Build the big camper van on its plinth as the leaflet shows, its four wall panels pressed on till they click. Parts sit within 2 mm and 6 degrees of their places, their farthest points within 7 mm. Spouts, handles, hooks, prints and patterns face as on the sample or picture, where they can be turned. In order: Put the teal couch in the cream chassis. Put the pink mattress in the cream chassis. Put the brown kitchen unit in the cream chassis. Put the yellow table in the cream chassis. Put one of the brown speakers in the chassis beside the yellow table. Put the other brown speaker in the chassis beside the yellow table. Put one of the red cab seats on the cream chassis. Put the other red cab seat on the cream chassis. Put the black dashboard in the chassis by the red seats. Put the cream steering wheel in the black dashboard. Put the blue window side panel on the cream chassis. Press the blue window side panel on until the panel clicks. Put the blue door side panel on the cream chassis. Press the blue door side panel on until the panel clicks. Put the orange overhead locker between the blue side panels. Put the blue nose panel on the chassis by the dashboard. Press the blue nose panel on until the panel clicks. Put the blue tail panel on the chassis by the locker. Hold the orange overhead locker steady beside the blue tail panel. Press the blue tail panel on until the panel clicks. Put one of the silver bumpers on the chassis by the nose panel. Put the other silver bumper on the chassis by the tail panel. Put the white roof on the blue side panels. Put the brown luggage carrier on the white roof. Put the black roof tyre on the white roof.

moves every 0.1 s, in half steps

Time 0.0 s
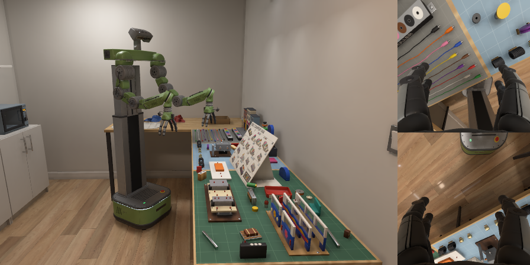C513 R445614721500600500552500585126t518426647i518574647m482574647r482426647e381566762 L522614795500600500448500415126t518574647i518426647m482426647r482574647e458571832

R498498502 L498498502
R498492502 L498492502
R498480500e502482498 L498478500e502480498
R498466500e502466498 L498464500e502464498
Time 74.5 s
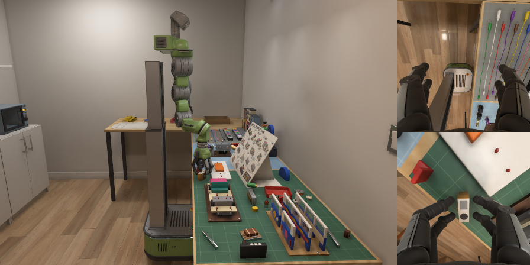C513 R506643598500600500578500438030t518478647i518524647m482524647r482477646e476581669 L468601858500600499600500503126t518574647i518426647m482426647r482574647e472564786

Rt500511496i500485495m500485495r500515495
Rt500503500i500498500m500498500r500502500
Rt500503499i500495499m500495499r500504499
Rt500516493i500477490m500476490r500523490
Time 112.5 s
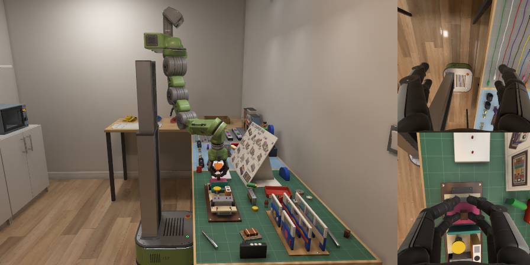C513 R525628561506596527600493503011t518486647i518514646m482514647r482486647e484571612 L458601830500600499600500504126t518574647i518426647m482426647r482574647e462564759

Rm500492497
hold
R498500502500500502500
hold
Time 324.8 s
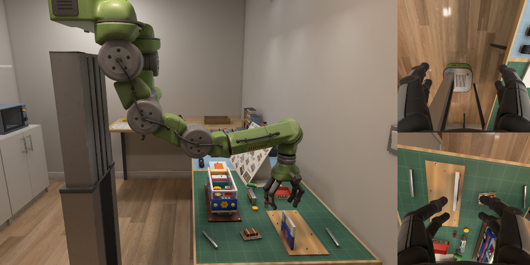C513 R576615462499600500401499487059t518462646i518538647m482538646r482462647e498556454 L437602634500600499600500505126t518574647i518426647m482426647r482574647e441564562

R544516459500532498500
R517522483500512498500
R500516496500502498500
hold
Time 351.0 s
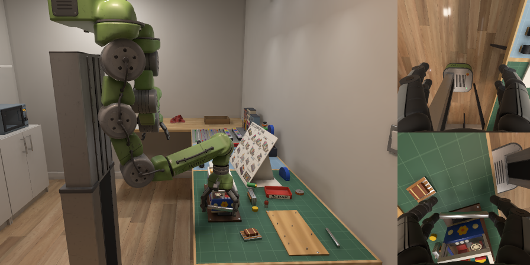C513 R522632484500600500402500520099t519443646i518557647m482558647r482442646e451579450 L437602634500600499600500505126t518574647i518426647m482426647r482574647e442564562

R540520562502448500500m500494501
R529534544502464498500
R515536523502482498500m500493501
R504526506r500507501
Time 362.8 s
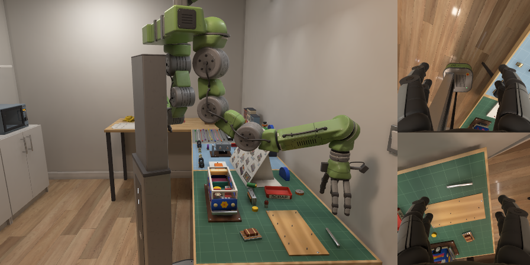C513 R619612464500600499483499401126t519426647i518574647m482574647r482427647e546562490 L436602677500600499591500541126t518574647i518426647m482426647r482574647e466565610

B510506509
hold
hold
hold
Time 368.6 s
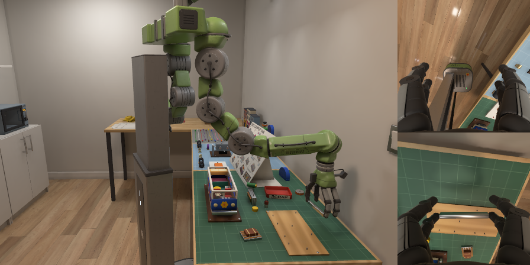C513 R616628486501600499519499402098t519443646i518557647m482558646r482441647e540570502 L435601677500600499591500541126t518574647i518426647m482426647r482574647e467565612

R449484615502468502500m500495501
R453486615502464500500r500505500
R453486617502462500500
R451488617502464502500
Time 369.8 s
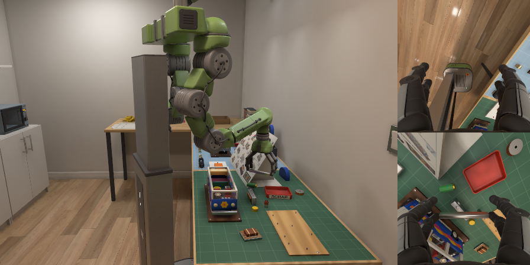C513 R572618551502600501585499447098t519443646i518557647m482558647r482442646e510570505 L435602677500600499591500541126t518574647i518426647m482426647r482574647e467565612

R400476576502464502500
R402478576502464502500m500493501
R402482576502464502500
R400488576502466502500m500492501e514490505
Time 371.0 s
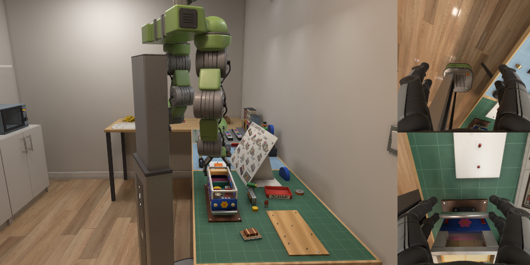C513 R524635579500600503600500504098t519443646i518557647m482558647r482442646e512573501 L435602677500600499591500541126t518574647i518426647m482426647r482574647e467564612

R500514498
R500504498
Rm500491500
hold
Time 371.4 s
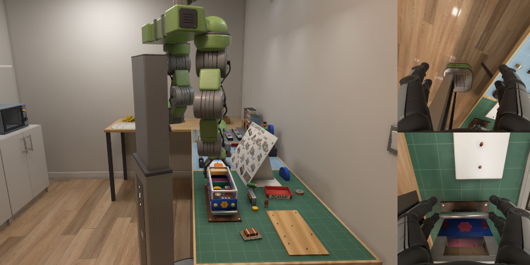C513 R524637579500600503600500504098t519443646i518557647m482558647r482442646e512574501 L435602677500600499591500541126t518574647i518426647m482426647r482574647e467564612

hold
Rm500491501r500510501
R502500498
hold
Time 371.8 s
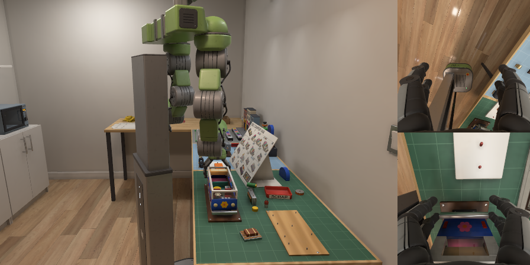C513 R524637579500600503600500504098t519443646i518557647m482558646r482442646e512574501 L435602677500600499591500541126t518574647i518426647m482426647r482574647e467564612

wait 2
Rm500490502
hold
Rr500511501
hold
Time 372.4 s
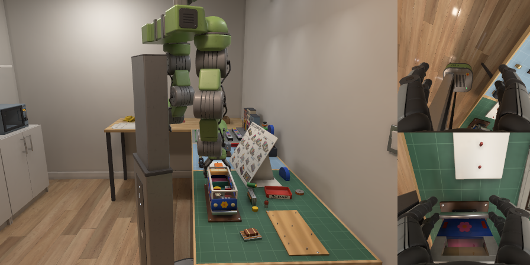C513 R524637579500600503600500504098t519443646i518557647m482558647r482442646e512574501 L435602677500600499591500541126t518574647i518426647m482426647r482574647e467564612

hold
R501508490496500500500
R503516484492500498500
R501518484492500498500m500489501
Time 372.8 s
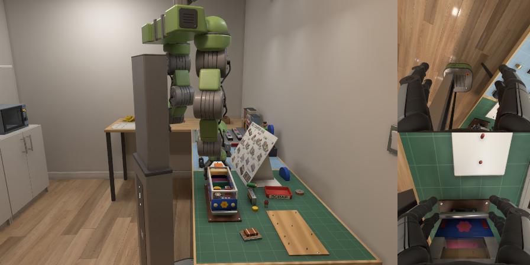C513 R525639577500600499600500504098t519443646i518557647m482558647r482442646e512574501 L435602677500600499591500541126t518574647i518426647m482426647r482574647e467564612

R501514490
R500512496498500500500
R500512498
R500510498r500511501
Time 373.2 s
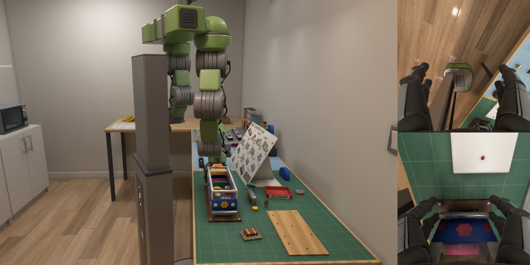C513 R525642576500600498600500504098t519443646i518557647m482558647r482442646e512574502 L435602677500600499591500541126t518574647i518426647m482426647r482574647e467564612

R502508498
R500506498
R500504498r500512501
hold
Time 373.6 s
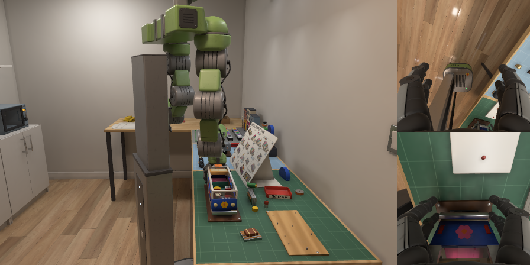C513 R525643576500600498600500504098t519443646i518557647m482558647r482442646e512574502 L435602677500600499591500541126t518574647i518426647m482426647r482574647e467564612

hold
hold
Rt500497500i500504500m500492501r500509502
Rt500493500i500508500m500497502r500503503
Rm500498502r500502503
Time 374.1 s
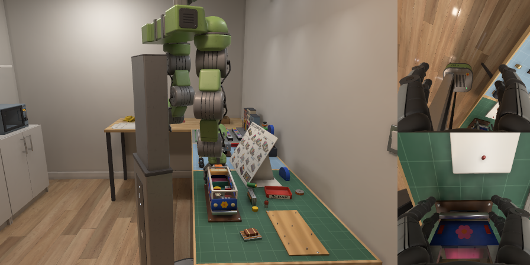C513 R525643576500600498600500504108t519438647i518562647m482559647r482441648e512574502 L435602677500600499591500541126t518574647i518426647m482426647r482574647e467564612

Rm500499501r500501502
Rm500500501r500501501
Rm500501500r500499500
Rm500501500
Rm500503499r500498499
Rm500504499r500496498
Rm500504499r500496498
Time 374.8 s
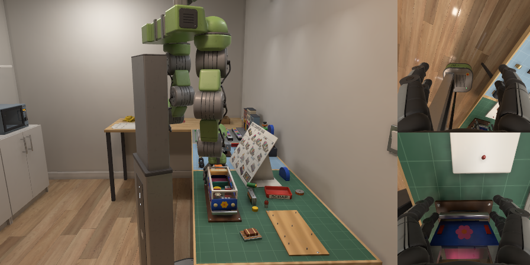C513 R525643576500600498600500504112t519436646i518564647m482563647r482438647e512574502 L435602677500600499591500541126t518574647i518426647m482426647r482574647e467564612

hold
hold
R500488498r500499500
R500476498
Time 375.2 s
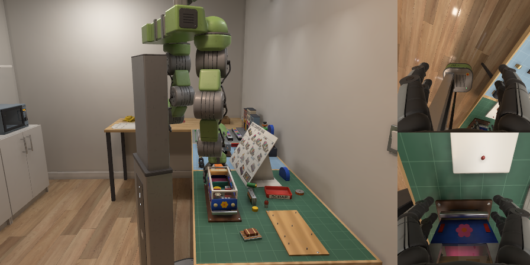C513 R525642576500600498600500504112t519436646i518564647m482564647r482436647e512574502 L435602677500600499591500541126t518574647i518426647m482426647r482574647e467564612

R500474498
R502478498
R500488498
R500496498
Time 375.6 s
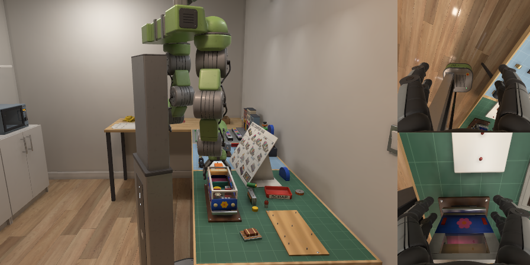C513 R525638576500600498600500504112t519436646i518564647m482564647r482436647e512573502 L435602677500600499591500541126t518574647i518426647m482426647r482574647e467564612

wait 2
Rt500506500i500496499m500495500r500505500
Rt500512500i500490499m500489500r500511500
R502500500t500511500i500489500m500489500r500512500
R502504500t500508500i500488500m500489500r500512500
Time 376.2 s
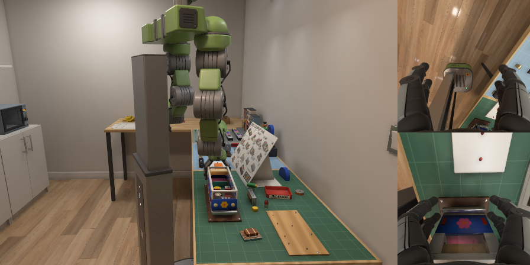C513 R525638576500600498600500504094t519446646i518556646m482555647r482445647e512573502 L435602677500600499591500541126t518574647i518426647m482426647r482574647e467564612

R500506498t500504500i500495500m500496500r500505500
R500508496t500504500i500495500m500495500r500505500
R500508498t500505500i500496500m500495500r500504500
R500508498i500483499m500484499r500516499
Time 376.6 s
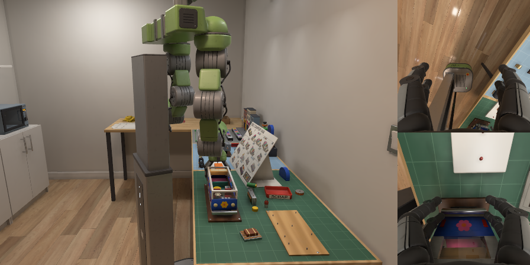C513 R525640576500600498600500504081t519452646i518548647m482548647r482452647e512574502 L435602677500600499591500541126t518574647i518426647m482426647r482574647e467564612

R500506498t500498500i500498500m500499500r500502500
Rt500499500i500499500m500499500r500501500
R500504498t500501500i500506500m500505500r500495500
Rm500505500r500494500
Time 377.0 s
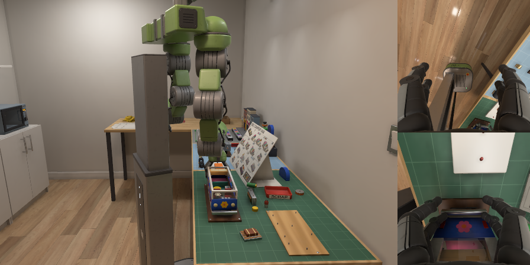C513 R525640577500600498600500504075t519452647i518544646m482544646r482457646e512574502 L435602677500600499591500541126t518574647i518426647m482426647r482574647e467564612

hold
Rm500503500r500495501
Rm500502501
hold
R500504496500500500500m500500501
hold
R500500496m500498500r500500501
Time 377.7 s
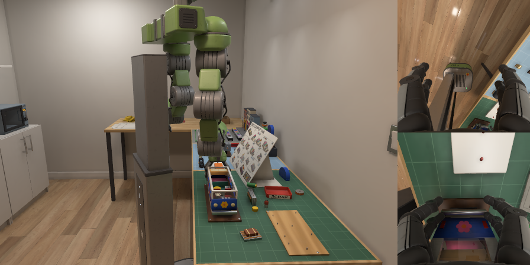C513 R525640577500600498600500504076t519454647i518546646m482549647r482451647e512574502 L435602677500600499591500541126t518574647i518426647m482426647r482574647e467564612

R500486498r500501500
R500472498m500497500r500502500
R500470498
R500480498m500499500r500502500
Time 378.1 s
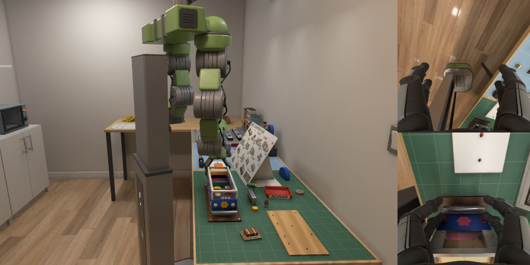C513 R525636576500600498600500504076t519454647i518546646m482546647r482453647e512573502 L435602677500600499591500541126t518574647i518426647m482426647r482574647e467564612

R500490498
hold
hold
R503490510t500499500i500501500m500501500r500499500
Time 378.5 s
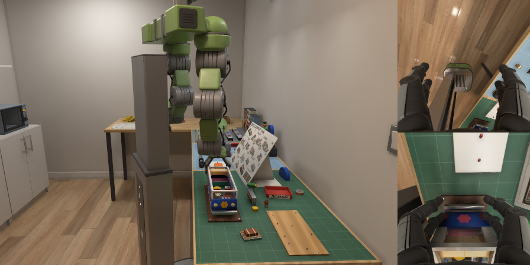C513 R525634576500600498600500504076t519454647i518546646m482546647r482454647e512573502 L435602677500600499591500541126t518574647i518426647m482426647r482574647e467564612

R506480528
R510482564
R514492593
R515496613502500500500
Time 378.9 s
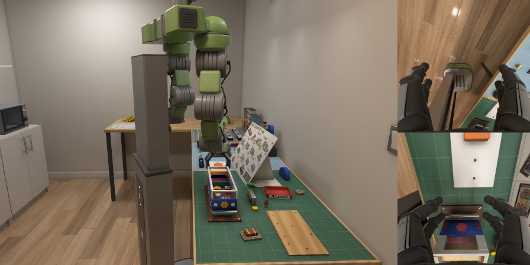C513 R527632589500600497600500504077t519453647i518546646m482547647r482453647e514572515 L435601677500600499591500541126t518574647i518426647m482426647r482574647e467564612

R515498617504502500500
R517498617
R517498613
R514502601504500500500
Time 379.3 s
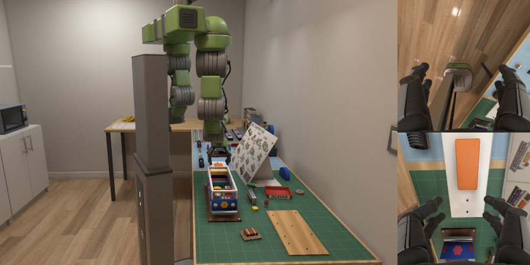C513 R530632615500600498600500503077t519453647i518546646m482547647r482453647e518568540 L435602677500600499591500541126t518574647i518426647m482426647r482574647e467564612

R511508583
R507516550
R501522516
R498518498
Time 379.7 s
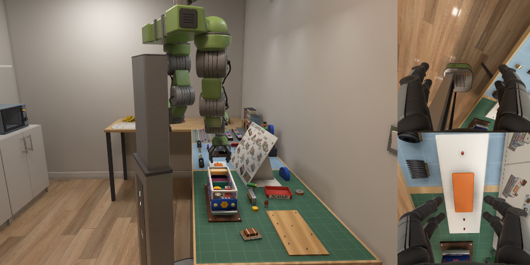C513 R532635627500600499600500503077t519453647i518546646m482547647r482453647e520563552 L435602677500600499591500541126t518574647i518426647m482426647r482574647e467564612

hold
hold
hold
R500510500
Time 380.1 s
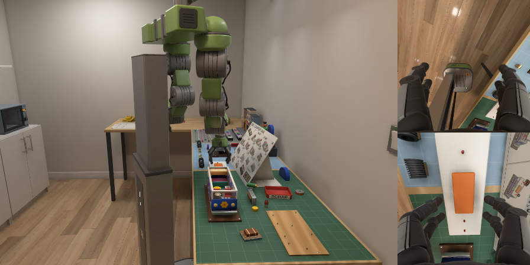C513 R532636627500600500600500503077t519453647i518546646m482547647r482453647e520564551 L435601677500600499591500541126t518574647i518426647m482426647r482574647e467564612

R500522502
R500532502502502500500
R498536500
R498530498
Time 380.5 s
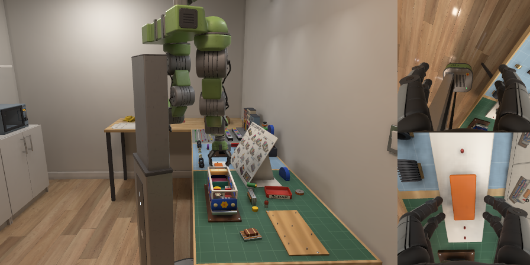C513 R532642628500600500600500502077t519453647i518546646m482547647r482453647e520564553 L435602677500600499591500541126t518574647i518426647m482426647r482574647e467564612

R498518498
R500508498
hold
hold
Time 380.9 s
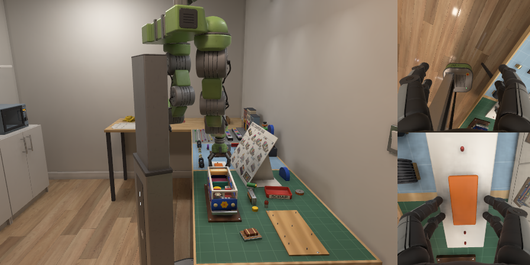C513 R532645628500600500600500502077t519453647i518546646m482547647r482453647e520564553 L435602677500600499591500541126t518574647i518426647m482426647r482574647e467564612

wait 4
R498496498
hold
hold
hold
Rt500506500i500494500m500495500r500505500
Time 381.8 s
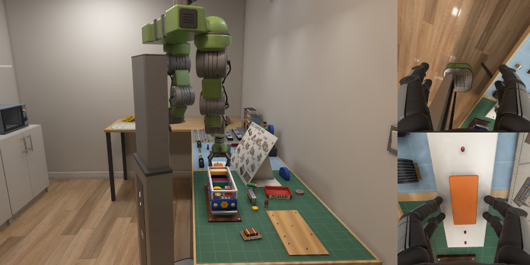C513 R531645628500600500600500503077t519453647i518546646m482547647r482453647e520564553 L435602677500600499591500541126t518574647i518426647m482426647r482574647e467564612

Rt500511500i500488500m500489500r500511500
Rt500512500i500488500m500488500r500511500
Rt500512500i500488500m500488500r500512500
Rt500501500i500498500m500498500r500502500
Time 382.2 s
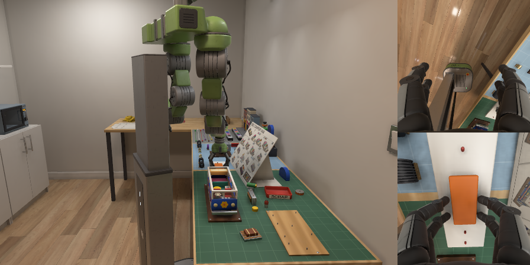C513 R531645628500600500600500503049t519468647i518533646m482534647r482466647e520564553 L435602677500600499591500541126t518574647i518426647m482426647r482574647e467564612

Rt500511498i500484497m500484497r500517497
Rt500525492i500464487m500465487r500536487
Rt500538484i500450474m500450474r500550474
Rt500538482i500449471m500449471r500551471
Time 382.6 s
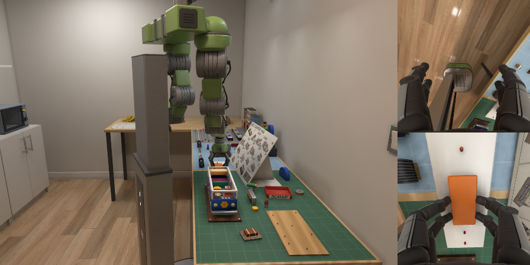C513 R531645628500600500600500503043t519470646i518529646m482530646r482471646e520564553 L435602677500600499591500541126t518574647i518426647m482426647r482574647e467564612

Rt500536484i500451474m500452475r500548475
Rt500533486i500454476m500454477r500545477
Rt500531487i500455478m500456479r500543479
Rt500531488i500456479m500457480r500542480
Rt500530488i500457480r500542481
hold
R500492496m500458481r500541481
R500478496
R500456498t500529489
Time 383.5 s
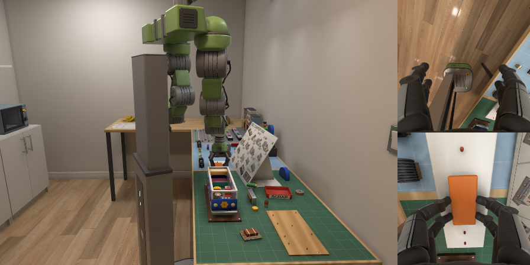C513 R531643628500600500600500503043t519471646i518530646m482530646r482471646e520564552 L435602677500600499591500541126t518574647i518426647m482426647r482574647e467564612

R500430498r500541482
R500418498
R500424498
R500440498
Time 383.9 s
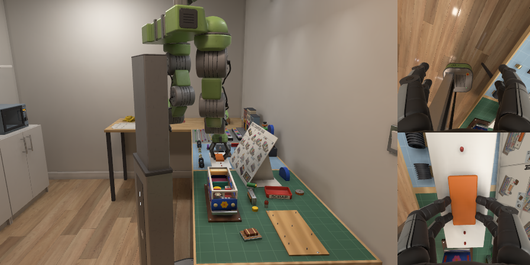C513 R532628628500600501600500503043t519470646i518530646m482530646r482471646e520563551 L435602677500600499591500541126t518574647i518426647m482426647r482574647e467564612

R498460498
R498478498
hold
hold
